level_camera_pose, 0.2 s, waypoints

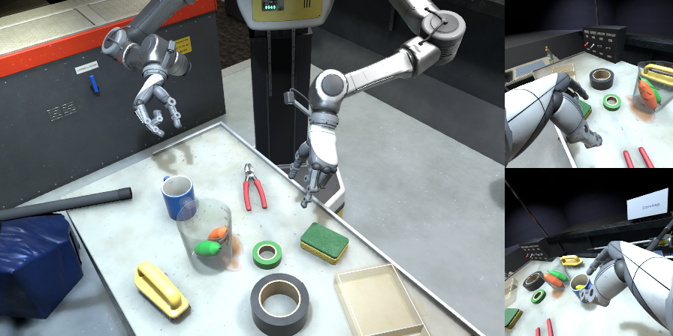R -238 608 849, 55 59 -59, -71 -3 -70, 20, tips 14 26 134, 16 76 135, 7 47 80, -11 43 71. L 72 675 689, -44 89 -14, -27 1 96, 55, tips 11 -2 134, 17 -99 135, 7 -47 80, -11 -43 72. Camera 796, -3 66 75, 100 5 0
R441652462555559441429497430020t500500500i500500500m500500500r500500500 L518669422456589486473501596055t500500500i500500500m500500500r500500500

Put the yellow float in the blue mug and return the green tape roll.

done
